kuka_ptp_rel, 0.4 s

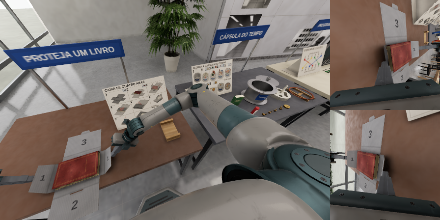R joints 71 17 -105 109 -125 36 -76, 458 163 51, 2 67 -74, -1 -74 -67, 0. L joints 62 77 -93 75 -42 70 -25, 465 528 51, -2 -67 -74, -2 -74 67, 0. Torso joints 764. Base. Camera 129 -25 688, 63 -24 -74, -36 -93 0

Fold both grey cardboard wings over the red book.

R: PTP_REL {A1 -4.57, A2 2.82, A3 2.02, A4 -0.37, A5 -4.05, A6 -7.15, A7 -1.61}
R: GRIP(0.2)
L: PTP_REL {A1 0.31, A2 0.24, A3 0.11, A4 0.53, A5 -0.26, A6 0.05, A7 0.53}
L: GRIP(0.3)
